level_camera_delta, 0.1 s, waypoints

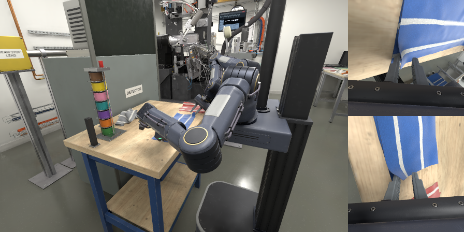R 124 399 1058, -59 79 17, -72 -61 34, 22. L -20 396 712, 42 76 49, 15 -59 79, 22. Base. Camera 1247, -1 37 93, 100 3 0

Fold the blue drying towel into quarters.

R502499499500500500500 L500500496500500500500 B499501500
